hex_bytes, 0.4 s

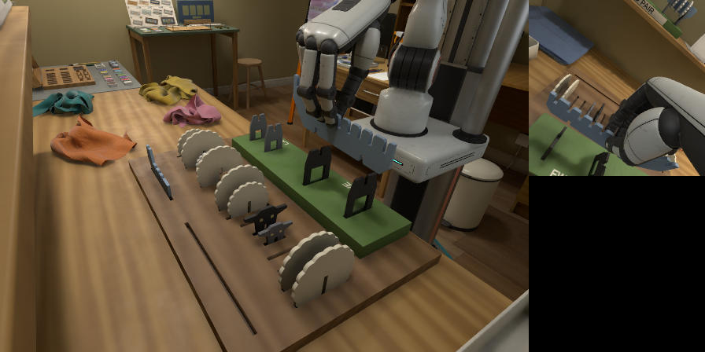R 121 191 526, -2 100 -1, -85 -2 -52, 0, tips 21 55 176, 33 77 178, 8 76 178, -14 60 80, -31 59 72. Camera 405, 1 52 85, 100 -3 0

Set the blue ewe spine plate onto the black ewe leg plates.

7EE74B8DC800800800FFF800800800800800800800800800800800800800800800
